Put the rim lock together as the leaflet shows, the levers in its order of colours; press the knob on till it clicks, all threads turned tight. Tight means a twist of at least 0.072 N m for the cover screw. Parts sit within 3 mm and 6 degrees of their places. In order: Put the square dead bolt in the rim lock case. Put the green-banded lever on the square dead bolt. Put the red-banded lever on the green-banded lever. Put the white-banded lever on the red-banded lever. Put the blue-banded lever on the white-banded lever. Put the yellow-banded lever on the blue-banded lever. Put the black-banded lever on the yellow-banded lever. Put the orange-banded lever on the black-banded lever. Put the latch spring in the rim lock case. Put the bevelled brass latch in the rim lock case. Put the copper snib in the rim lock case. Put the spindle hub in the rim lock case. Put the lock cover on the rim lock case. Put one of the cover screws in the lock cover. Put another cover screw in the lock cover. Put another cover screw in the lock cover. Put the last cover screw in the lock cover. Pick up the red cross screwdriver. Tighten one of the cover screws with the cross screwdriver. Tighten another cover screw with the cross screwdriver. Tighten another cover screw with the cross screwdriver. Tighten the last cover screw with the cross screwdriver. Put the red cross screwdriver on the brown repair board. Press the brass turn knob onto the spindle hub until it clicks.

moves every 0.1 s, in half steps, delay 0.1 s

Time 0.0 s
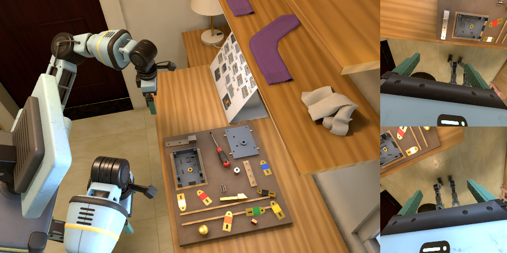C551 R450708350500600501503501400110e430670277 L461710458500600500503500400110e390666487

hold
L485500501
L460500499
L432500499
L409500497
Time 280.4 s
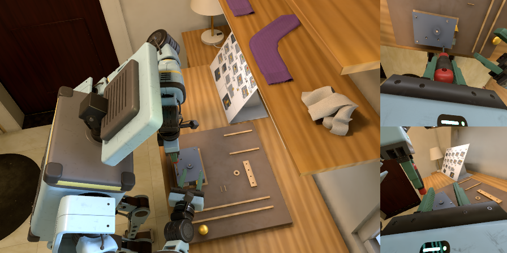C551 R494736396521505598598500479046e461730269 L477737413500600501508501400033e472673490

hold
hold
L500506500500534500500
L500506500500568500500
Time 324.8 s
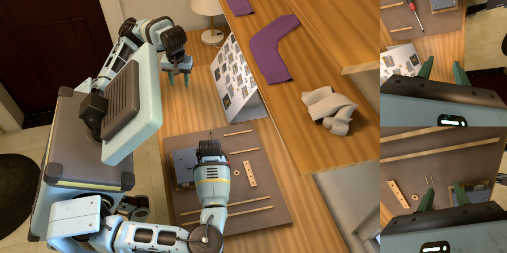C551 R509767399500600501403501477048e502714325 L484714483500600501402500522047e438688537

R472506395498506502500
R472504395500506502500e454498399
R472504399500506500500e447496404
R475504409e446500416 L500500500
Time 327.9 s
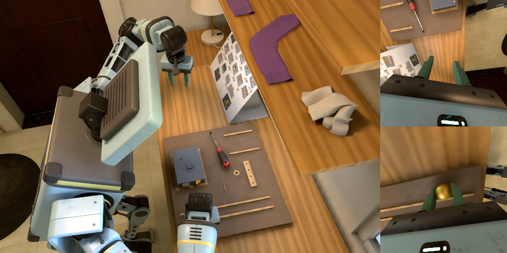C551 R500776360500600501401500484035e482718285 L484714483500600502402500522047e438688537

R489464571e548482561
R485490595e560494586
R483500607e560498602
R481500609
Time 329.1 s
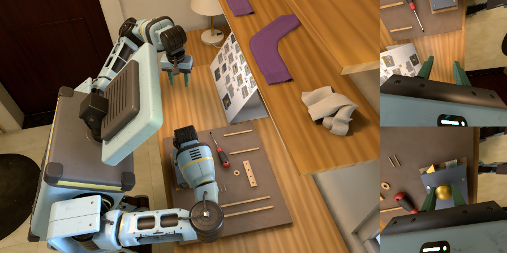C551 R489768419500600500401500484035e504714344 L484714483501600502402500522047e438688537

R498500518
R499500506
hold
hold
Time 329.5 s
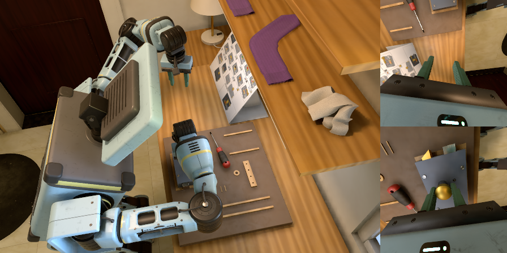C551 R488768425500600500401500484035e504714349 L484714483500600502402500522047e438688537

hold
hold
R500500498
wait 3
R502504500
R502506500
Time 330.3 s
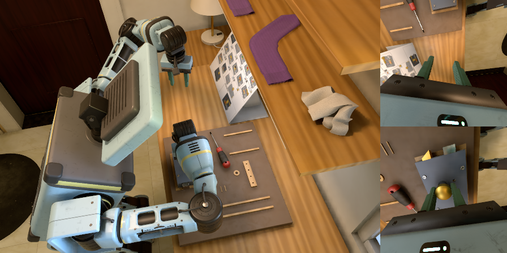C551 R488768424500600500401500484035e504714349 L484714483500600502402500522047e438688537

R502508500
R500510500
R500512500
R500512500
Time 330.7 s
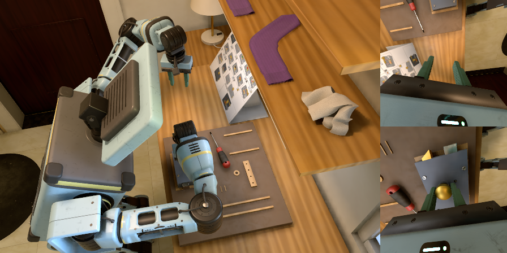C551 R489770425500600500401500484035e504715349 L484714483500600502402500522047e438688537

R498518498
R498522498
hold
hold
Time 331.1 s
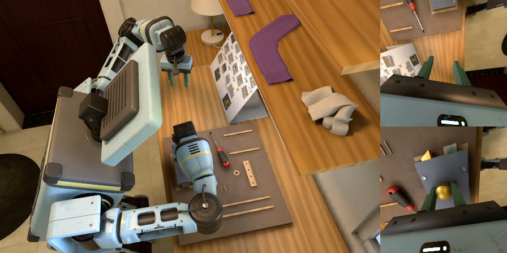C551 R489770424500600501401501484035e504716349 L484714483501600502402500522047e438688537

R500514500
R500506500
R500498500
R500492500
R500490500
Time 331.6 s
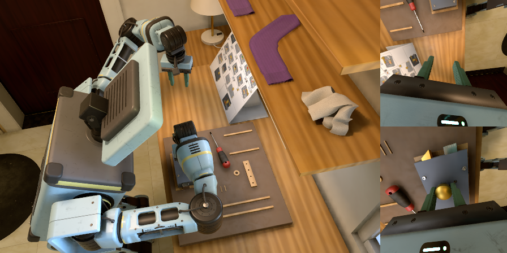C551 R489770425500600500401500484035e504716349 L484714483500600502402500522047e438688537

hold
hold
R500498500 L500500500
R500504500500500500515
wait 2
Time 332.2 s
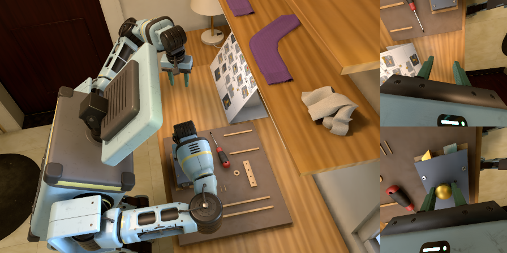C551 R489770425500600500401500484044e504715349 L484714483500600502402500522047e438688537

hold
R500498498
R500474498
R500448496
R503434472
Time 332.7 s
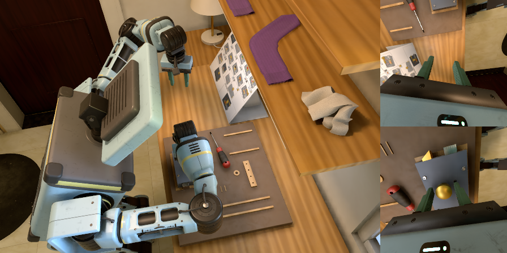C551 R489768424500600500401500484050e504714348 L484714483500600502402500522047e438688537

R506436442
R510456415
R514476399
R514488403e486490398
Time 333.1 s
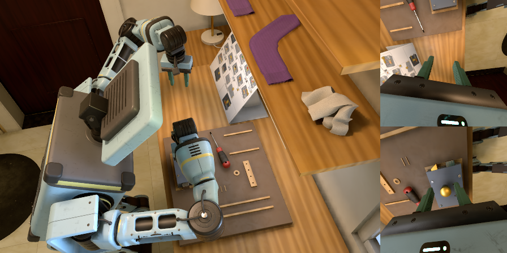C551 R490755413500600501401500484050e504708337 L484714483500600501402500522047e438688537

R510492417e482490414
R506494438e486502440
R504496460e490504461
R504496480
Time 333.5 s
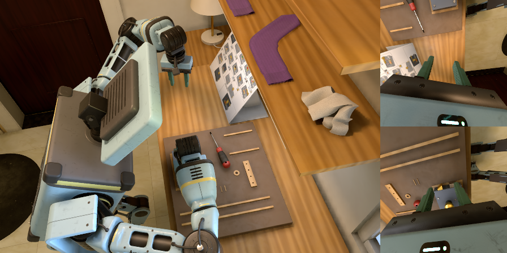C551 R492753395500600501401500484050e501708318 L484714483500600502402500522047e438688537

hold
hold
hold
hold
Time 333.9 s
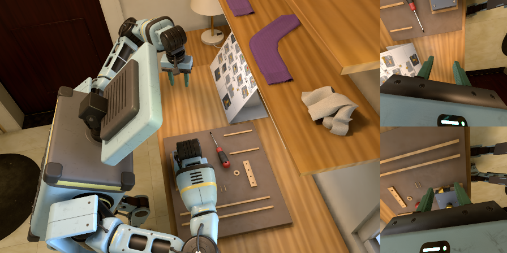C551 R493753392500600500401500484050e500707316 L484714483500600502402500522047e438688537

hold
hold
hold
hold
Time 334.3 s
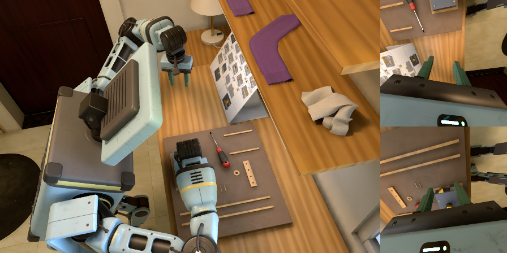C551 R493753392500600500401500484050e500707316 L484714483500600502402500522047e438688537

hold
hold
hold
hold
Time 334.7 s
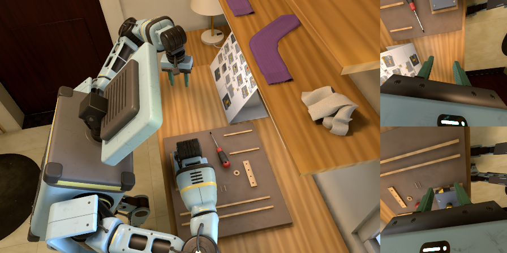C551 R493753392500600500401500484050e500707316 L484714483500600502402500522047e438688537

done
